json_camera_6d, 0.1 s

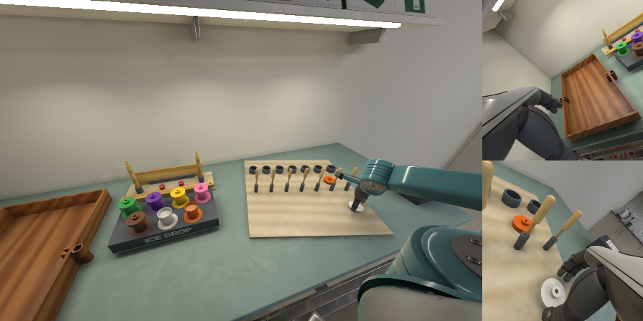R 440 161 607, 0 84 54, 77 -35 54, 55, tips 15 11 124, 24 81 125, 7 82 125. L -485 214 16, 0 84 54, 62 43 -66, 96, tips 15 12 123, 21 -106 124, 4 -106 125. Base. Head -38 33. Camera 503, 0 -84 -54
{"right": {"position": [0.440, 0.161, 0.607], "rotation": [-0.640, -0.416, 0.646, 0.768, -0.345, 0.539], "gripper": 0.055, "thumb": [0.015, 0.011, 0.124], "index": [0.024, 0.081, 0.125], "middle": [0.007, 0.082, 0.125]}, "left": {"position": [-0.485, 0.214, 0.016], "rotation": [0.788, -0.335, 0.517, 0.616, 0.427, -0.662], "gripper": 0.096, "thumb": [0.015, 0.012, 0.123], "index": [0.021, -0.106, 0.124], "middle": [0.004, -0.106, 0.125]}, "base": [0.000, 0.000, 0.000], "head": [-0.664, 0.575]}

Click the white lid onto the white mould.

{"right": {"position": [0.441, 0.171, 0.614], "rotation": [-0.640, -0.417, 0.645, 0.768, -0.346, 0.539], "gripper": 0.047, "thumb": [0.015, 0.015, 0.124], "index": [0.024, 0.076, 0.125], "middle": [0.007, 0.077, 0.125]}, "left": {"position": [-0.485, 0.214, 0.016], "rotation": [0.788, -0.335, 0.517, 0.616, 0.427, -0.662], "gripper": 0.096, "thumb": [0.015, 0.012, 0.123], "index": [0.021, -0.106, 0.124], "middle": [0.004, -0.106, 0.125]}, "base": [0.000, 0.000, 0.000], "head": [-0.663, 0.575]}
